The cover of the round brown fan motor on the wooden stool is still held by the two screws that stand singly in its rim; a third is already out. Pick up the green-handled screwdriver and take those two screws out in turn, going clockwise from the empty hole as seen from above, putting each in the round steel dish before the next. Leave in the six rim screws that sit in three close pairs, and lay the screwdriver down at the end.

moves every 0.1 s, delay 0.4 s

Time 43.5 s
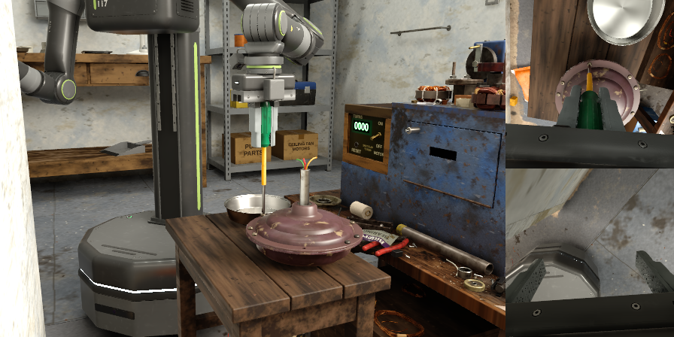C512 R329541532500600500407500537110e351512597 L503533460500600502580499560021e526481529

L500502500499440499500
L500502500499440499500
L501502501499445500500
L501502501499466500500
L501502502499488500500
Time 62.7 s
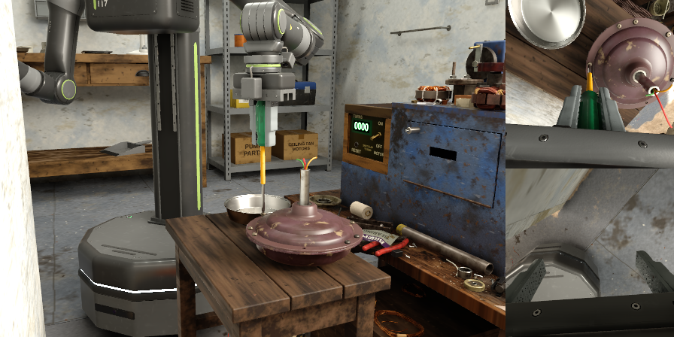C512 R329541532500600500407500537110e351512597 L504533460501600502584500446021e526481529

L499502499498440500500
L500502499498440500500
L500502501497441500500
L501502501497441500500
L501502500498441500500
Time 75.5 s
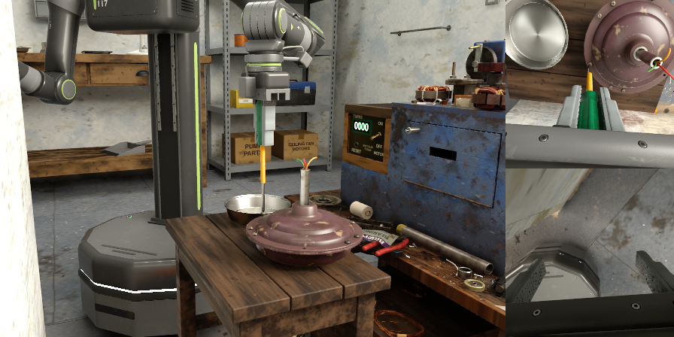C512 R329541532500600500407500537110e351512597 L504532460501600501552500414021e527481529

L499502500498441500500
L500502500498441500500
L500502500498440500500
L500502500498440500500
L501502500498441500500
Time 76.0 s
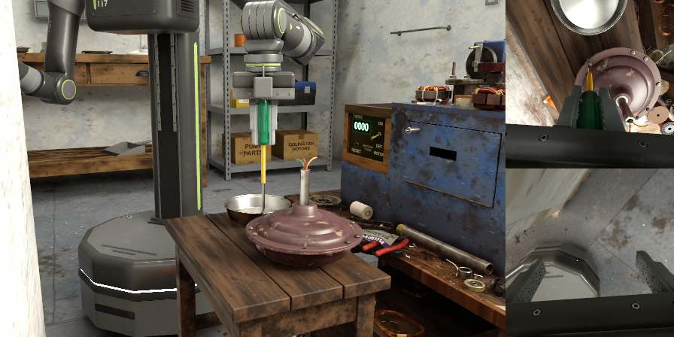C512 R329541532500600500407500537110e351512597 L503532460501600501600499508021e527481529

L501502500498441500500
L500502500498440499500
L500502501498440499500
L500502500499441499500
L501502500499441500500
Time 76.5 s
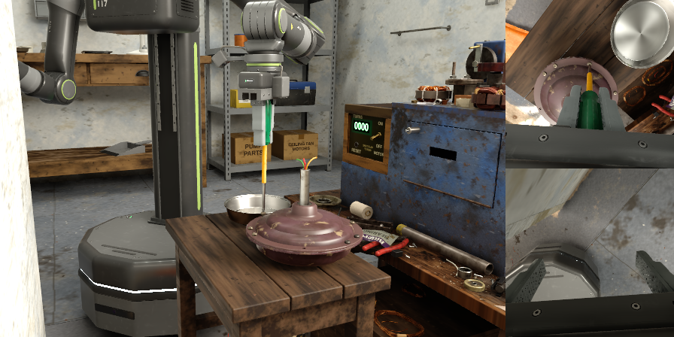C512 R329541532500600500407500537110e351512597 L503532460500600501536499593021e527481529

L501502501499444500500
L500502501499465499500
L500503501499488499500
hold
L501503501499499500500
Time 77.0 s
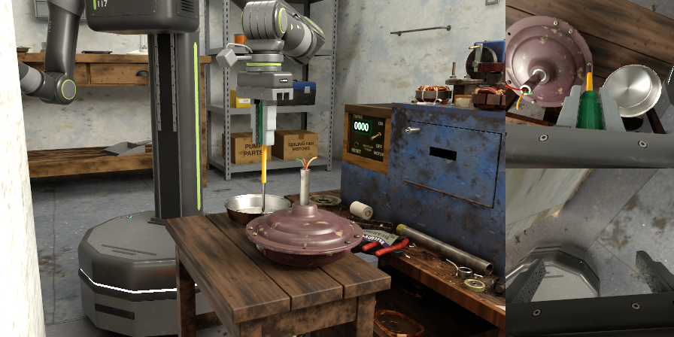C512 R329541532500600500407500537110e351512597 L503532460500600501433499574021e527481529

hold
L500502501
L500498502
L501495502499504500500
L501494500500525500500
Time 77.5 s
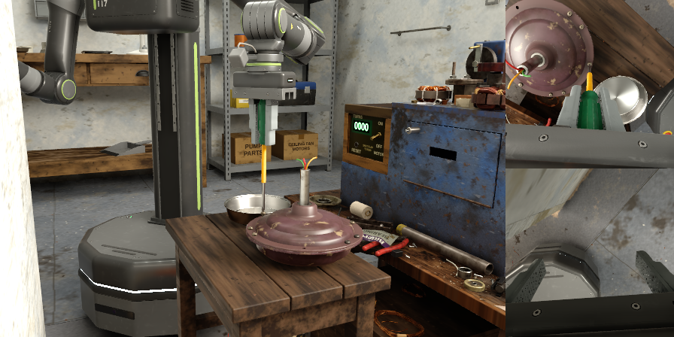C512 R329541532500600500407500537110e351512597 L503532460500600500419500558021e527481529

L499496501500547499500
L498498501500556499500
L500499502500558500500
L500499502500558500500
L500499502500558500500
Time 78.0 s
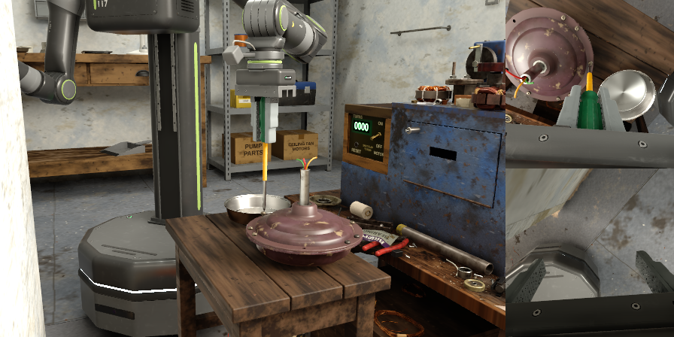C512 R329541532500600500407500537110e351512597 L504531460500600500437500578021e528480529

L500499500501558500500
L500499499501558500500
L500498501500559500500
L500498501500559500500
L500499501500558500500
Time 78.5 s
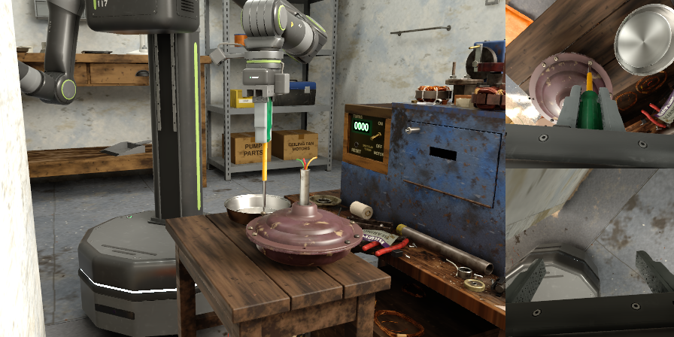C512 R329541532500600500407500537110e351512597 L504531460500600500541500591021e528480530

L499499501500558500500
L499499503499559499500
L499499503499559499500
L500499501500558500500
L500499499501558500500
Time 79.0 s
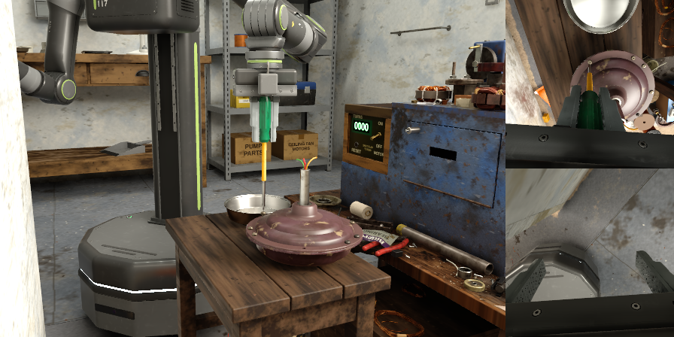C512 R329541532500600500407500537110e351512597 L504531460500600500600500504021e528480529

L501498500500558500500
L500498501500559500500
L498499502500559499500
L498499501500558499500
L500499501500558500500
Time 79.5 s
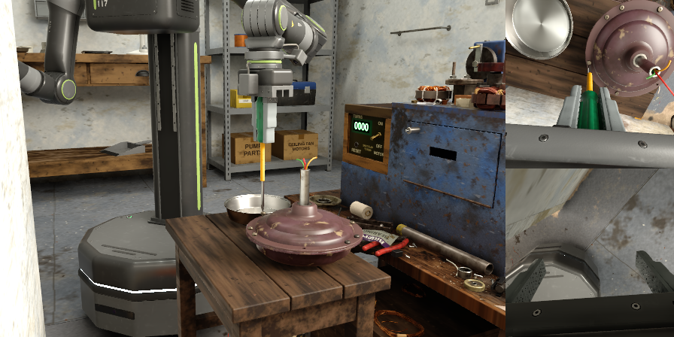C512 R329541532500600500407500537110e351512597 L504531460500600500547500412021e528480529

L500499501500558500500
L500499501500559500500
L499498501500559500500
L500498502500558500500
L500499502500554500500
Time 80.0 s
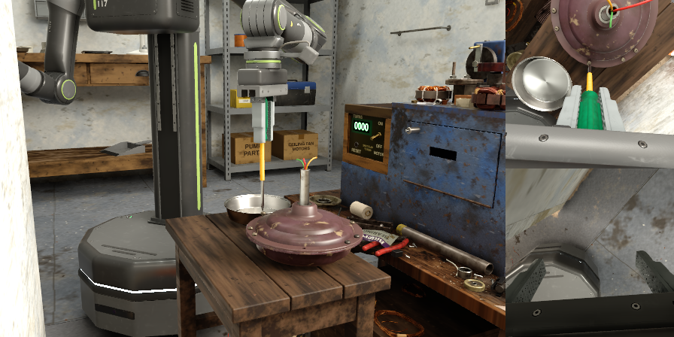C512 R329541532500600500407500537110e351512597 L504531460501600500441501419021e527480529

L500499501500534500500
L499499501500512500500
hold
hold
L500502501
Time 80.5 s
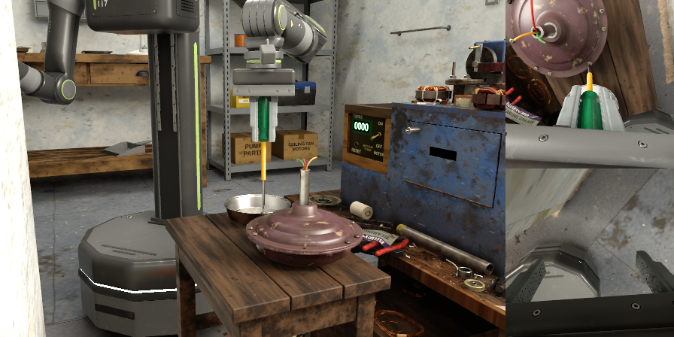C512 R329541532500600500407500537110e351512597 L504531460501600500400501510021e528480529

L500505501500496500500
L500504501500475500500
L500501500500453500500
L499501502499443500500
L499501502499441500500
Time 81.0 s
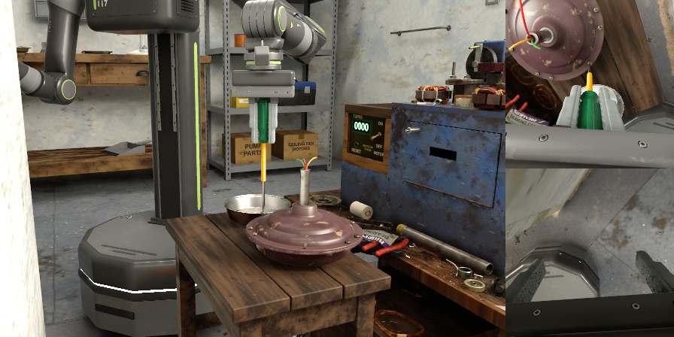C512 R329541532500600500407500537110e351512597 L504532460501600500401501514021e527480529

L500501502499441501500
L500501500500441501500
L500501500500441501500
L499501501499441500500
L499501501499440500500
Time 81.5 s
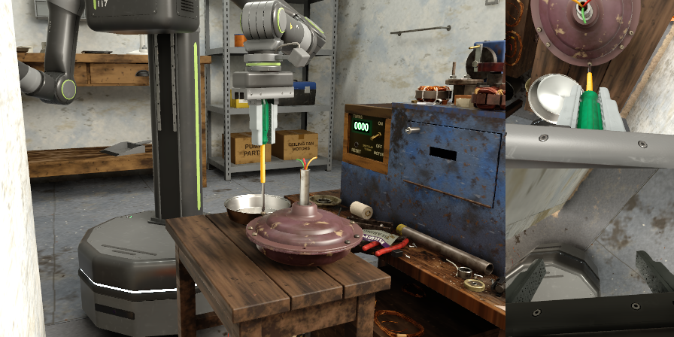C512 R329541532500600500407500537110e351512597 L504532460501600500429501430021e527481530

L499501500499440500500
L499502500499441500500
L499502501498441500500
L499502500498441500500
L500502500498441501500
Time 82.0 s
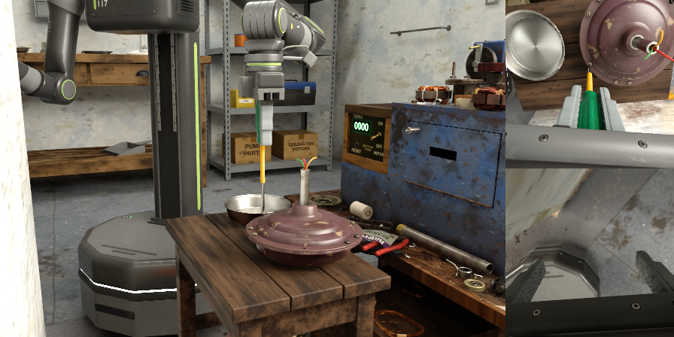C512 R329541532500600500407500537110e351512597 L504532460501600501532500405021e527480529

L499502500498441500500
L500502500498440500500
L500502500498440500500
L500502500498441500500
L501502500498441500500
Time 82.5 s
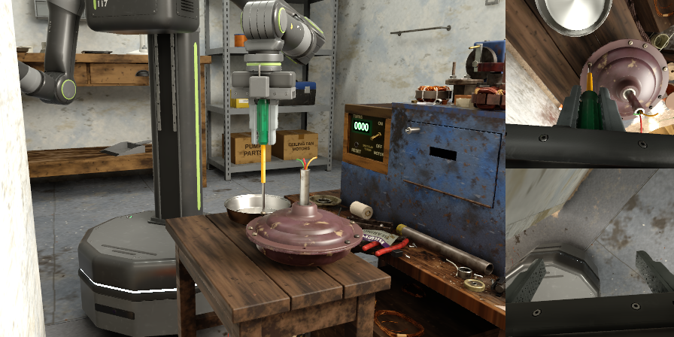C512 R329541532500600500407500537110e351512597 L504532460501600501599500486021e527481529

L500502500498441499500
L500502501498440499500
L500502501498440499500
L501502501498441500500
L501502500499441500500
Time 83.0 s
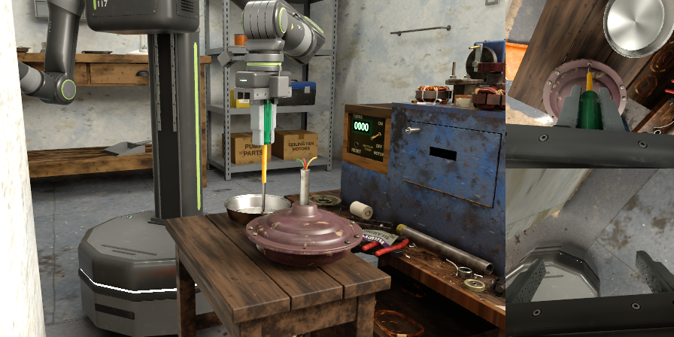C512 R329541532500600500407500537110e351512597 L503532460500600501556499583021e527480529

L500502500499440499500
L500502501499445499500
L500502501499466499500
L501502501499487500500
hold
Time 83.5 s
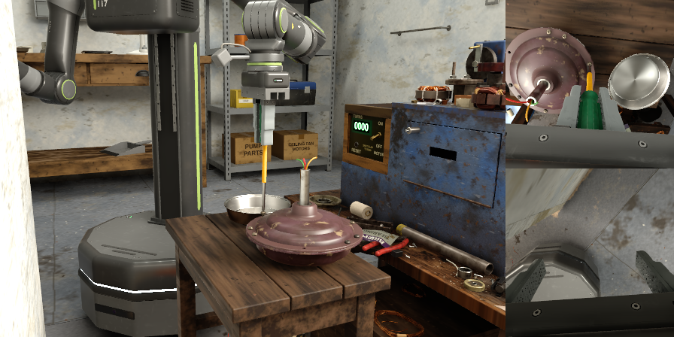C512 R329541532500600500407500537110e351512597 L503532460500600501450499586021e527480529

hold
L500498501
L500495502499504499500
L499495501500525499500
L500496501500547500500
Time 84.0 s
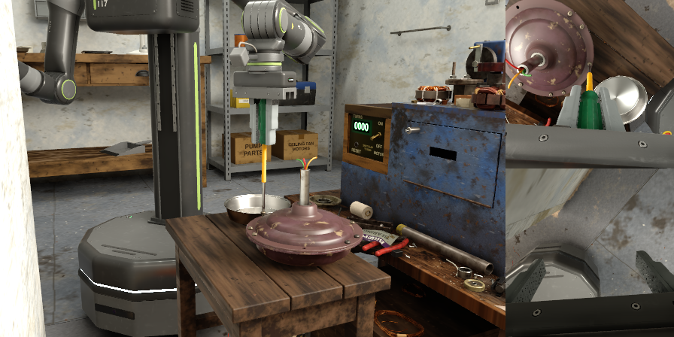C512 R329541532500600500407500537110e351512597 L504532460500600500419500558021e527480529

L500498501500556500500
L500499501500558500500
L500499502500559500500
L500499501500558500500
L500499501500558500500
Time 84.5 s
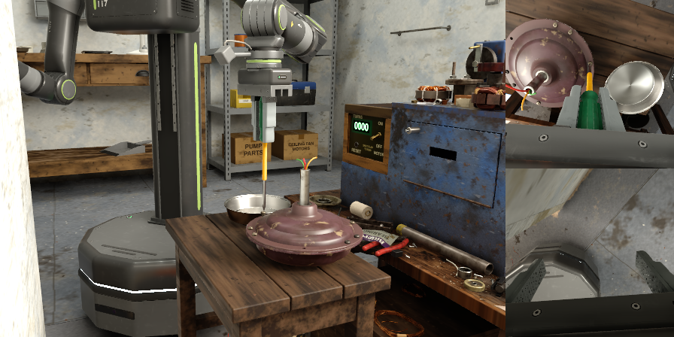C512 R329541532500600500407500537110e351512597 L504531460500600500455500589021e528480529

L500498501500558500500
L499498501500559499500
L499499501500559499500
L500499501500558500500
L500499501500558500500
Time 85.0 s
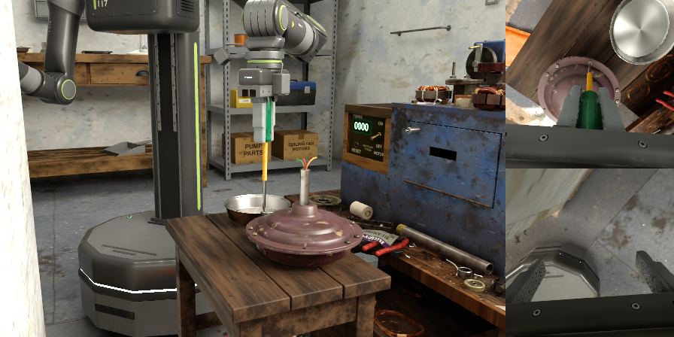C512 R329541532500600500407500537110e351512597 L504531460500600500560500580021e528480529

L499499501500559499500
L499499501500559499500
L500498501500558500500
L500498502500558500500
L501499501500559500500
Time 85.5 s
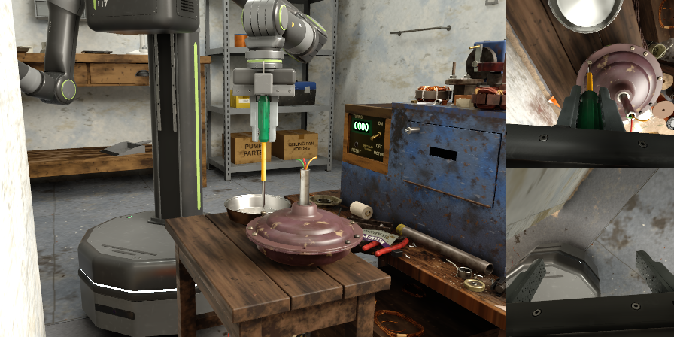C512 R329541532500600500407500537110e351512597 L504531460500600500600500492021e528479529

L499499501500559499500
L499499501500558499500
L500499501500558500500
L500499501500559500500
L500499501500559500500
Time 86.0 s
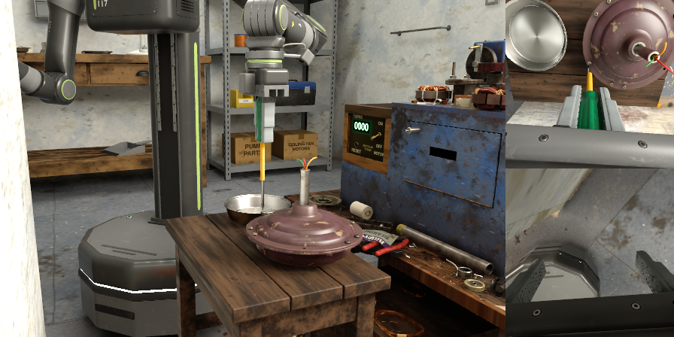C512 R329541532500600500407500537110e351512597 L504531460500600500525500403021e528479529

L499499501500558500500
L499498501500558500500
L500498501500558500500
L500499501500555500500
L500499501500534500500
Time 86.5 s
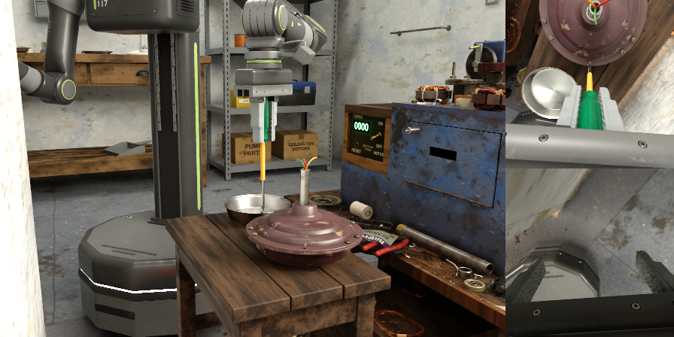C512 R329541532500600500407500537110e351512597 L504531460501600500424500435021e528480529

L499499501500512500500
hold
hold
L500502501
L500505501500496500500
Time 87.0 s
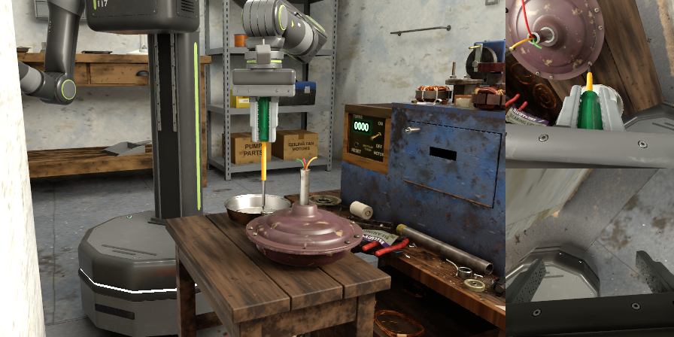C512 R329541532500600500407500537110e351512597 L504531460500600500401500515021e528480529

L500503502499475500500
L500501502499453500500
L500501501500443500500
L499501501500441500500
L499501502499441500500
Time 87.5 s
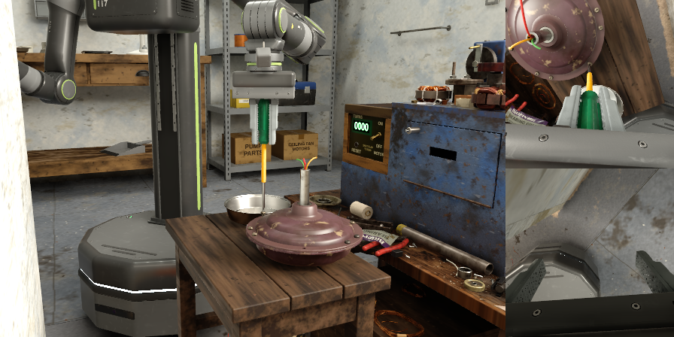C512 R329541532500600500407500537110e351512597 L504532460500600500400500508021e527480529

L499501501499440500500
L500501501499440501500
L500501501499441501500
L498501500499441500500
L498501500499441500500
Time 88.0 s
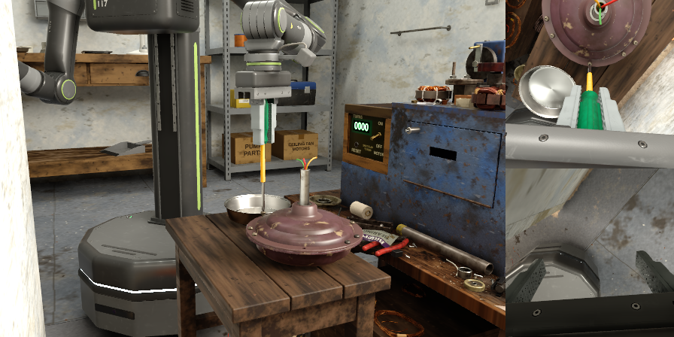C512 R329541532500600500407500537110e351512597 L504532460501600500445500416021e527480530

L500501500499440501500
L500501501498440501500
L499502501498441500500
L499502499499441500500
L500502499499440500500
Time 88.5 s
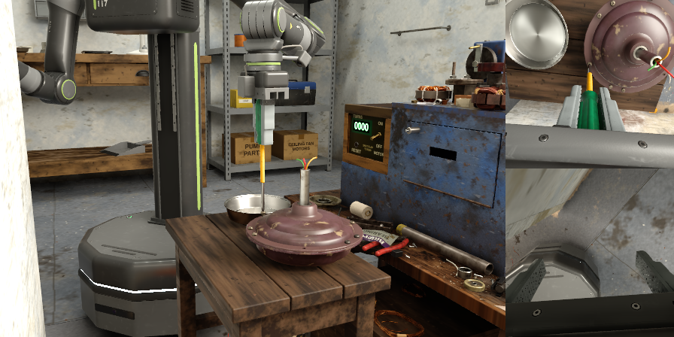C512 R329541532500600500407500537110e351512597 L504532460501600501551500414021e527481529

L500502500498440500500
L500502502497441500500
L501502500498441500500
L501502499499440500500
L500502499499440499500
